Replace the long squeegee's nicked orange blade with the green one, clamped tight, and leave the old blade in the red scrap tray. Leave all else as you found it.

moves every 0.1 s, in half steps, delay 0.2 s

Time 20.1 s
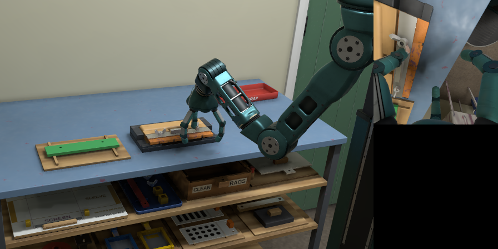C525 R520676611499600500524501403106t500436652i552530652m448530652e570653561

R513500546
R490500544
R477500530t500497500
R473500514
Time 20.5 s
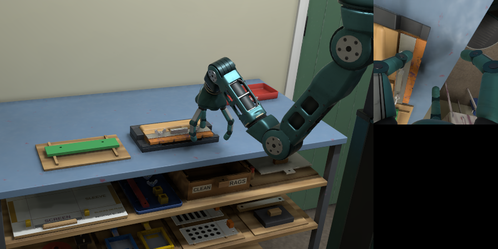C525 R525676617499600500524500403102t500442653i552530652m448530652e573653563

R477498502
R484498497
R490500497
hold
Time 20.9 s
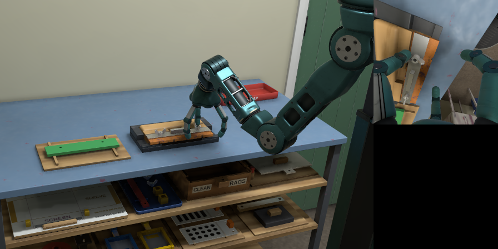C525 R521676620500600500524500403103t500440653i552530652m448530652e570651566

hold
hold
R506494504
R508488505
R503474501
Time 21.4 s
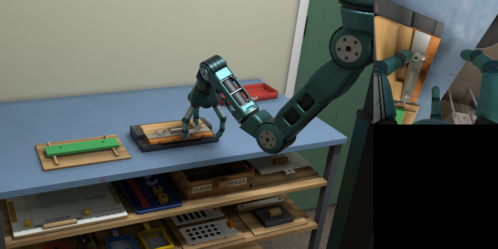C525 R520676620500600500524500403103t500440653i552530652m448530652e569651566

R490464489
R463472469
R438490448
R423500434
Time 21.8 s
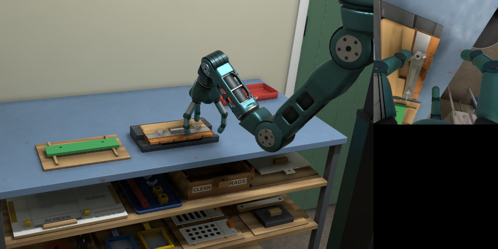C525 R520672620499600500524500403103t500440653i552530652m448530652e568650567

R422502431
R427502435
R437504444
R456512461
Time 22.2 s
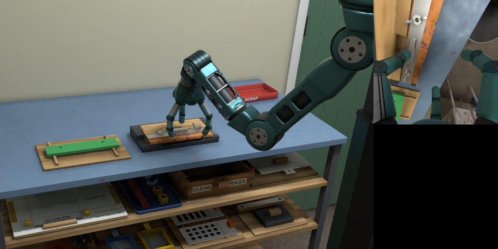C525 R506671608500600500524500403103t500440653i552530652m448530652e559647563

R472524476
R488530490
R497528497
R503518508
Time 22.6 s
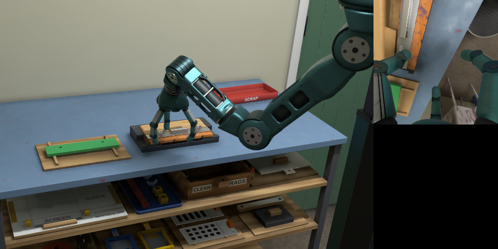C525 R496673599500600500524500403103t500440653i552530652m448530652e554645559

R507508512
R506500517
R503500514
R498500513
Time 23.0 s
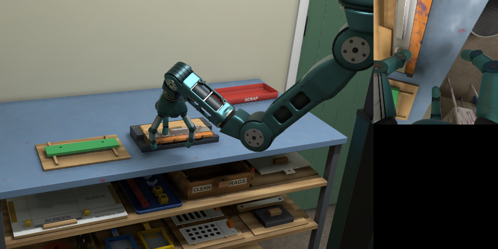C525 R496677600500600500524500403103t500440653i552530652m448530652e556646559

R498500511
R497500514t500497499
R496500512
R497500510t500495499
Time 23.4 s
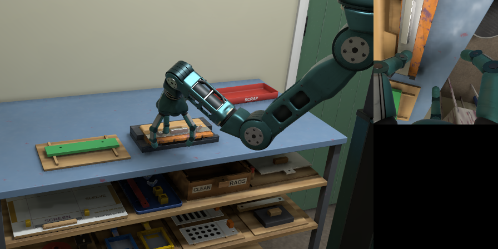C525 R496677602500600500524500403102t500442653i552530652m448530652e556645560

Rt500494499
Rt500495500
Rt500495500
hold
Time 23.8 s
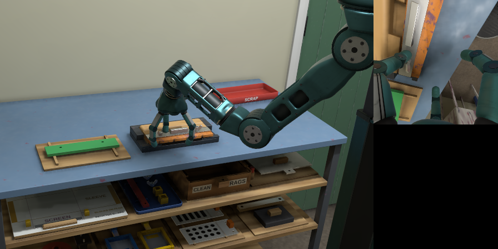C525 R495677604500600500524500403103t500441652i552530652m448530652e555645561

hold
hold
hold
R492500507t500498500
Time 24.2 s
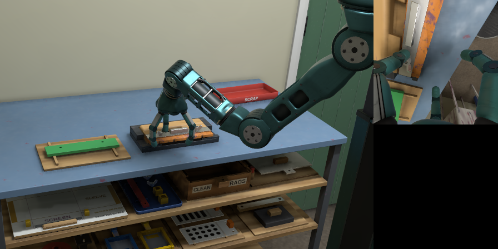C525 R495677604500600500524500403104t500439652i552530652m448530652e555645561

R481498513
R471498513
R463500503
R462500482t500499500
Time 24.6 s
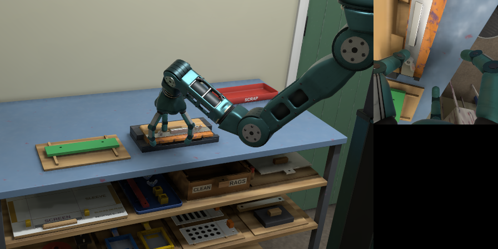C525 R495677605500600500524500403104t500439652i552530652m448530652e554643562

R469500462
R494500453
R520500455t500503500
R542500474t500504501
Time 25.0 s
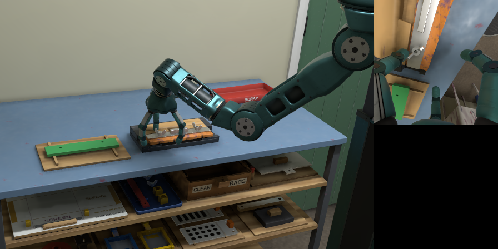C525 R487677603500600500524500403106t500436652i552530652m448530652e549640561

R550500497t500506501
R542500527
R525500546t500503500
R494500549
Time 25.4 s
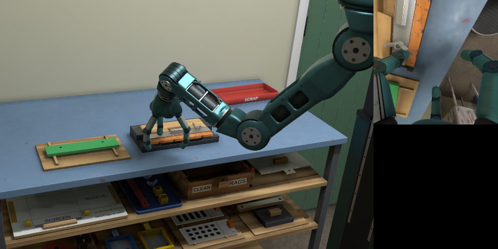C525 R491677597499600500525501403105t500437653i552530652m448530652e554645558

R469500539
R452500513t500496500
R451500488t500495500
R465498462t500495499
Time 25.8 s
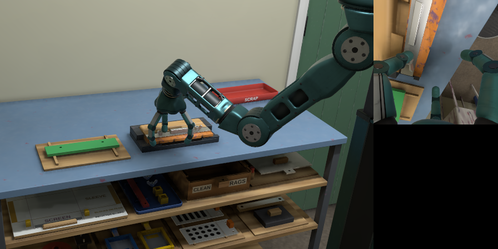C525 R494677606500600500524500403100t500445653i552530652m448530652e553643562

R490498448
R519498453t500501500
R542500470
R549500499t500505500
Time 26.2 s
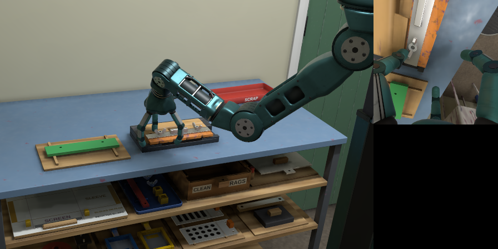C525 R487677601500600500524500403106t500436652i552530652m448530652e549641560

R544500527t500505500
R521500546
R495500551
R469500537
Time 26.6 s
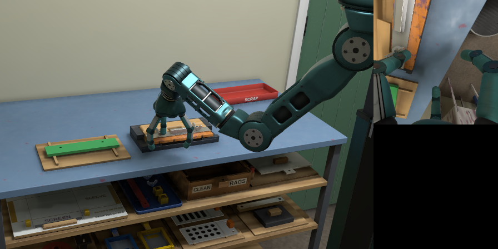C525 R494677598499600500525500403103t500440652i552530652m448530652e555646558

R453498517t500496501
R452498486
R463498462t500496500
R490500450t500499500
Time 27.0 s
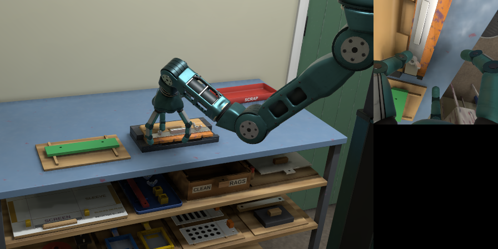C525 R491677607500600500524500403102t500443652i552530652m448530652e551641563

R518500451
R541500472
R550500497t500505500
R542500527t500505500
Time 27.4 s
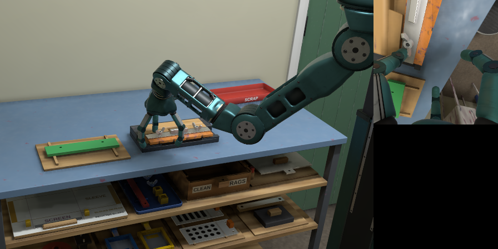C525 R488676599499600500524500403106t500435653i552530652m448530652e550642559

R525500546t500503500
R500500547
R481500535t500498500
R471500519t500498500
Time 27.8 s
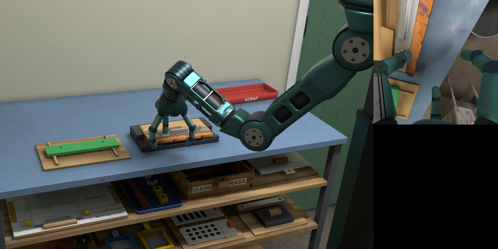C525 R496676602499600500525500403101t500443653i552530652m448530652e555645560

R475498507
R483498500
R490500497
R495500498
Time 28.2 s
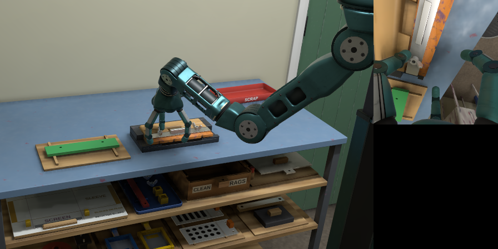C525 R492676607500600500524500403103t500441653i552530652m448530652e552642563

hold
hold
hold
hold
